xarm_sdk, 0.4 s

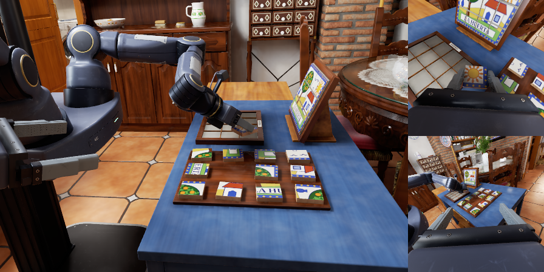R 323 -417 242, 64 74 -23, 73 -67 -14, 110. L 569 55 79, 63 49 -60, 62 -78 0, 55. Base. Camera 577 -806 435, -13 90 -41, 99 12 -5
right.set_servo_cartesian([323.1, -416.6, 242.0, -149.3, -74.4, 17.4])
right.set_gripper_position(850)
left.set_servo_cartesian([568.8, 55.2, 78.6, 179.9, -52.8, 38.5])
left.set_gripper_position(424)
base.move(0.0, 0.0, 0.0)

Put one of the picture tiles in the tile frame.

right.set_servo_cartesian([323.0, -416.7, 241.8, -149.5, -74.4, 17.6])
left.set_servo_cartesian([574.2, 79.1, 78.9, 179.6, -52.5, 56.8])
left.set_gripper_position(355)
base.move(0.0, -0.1, 0.0)
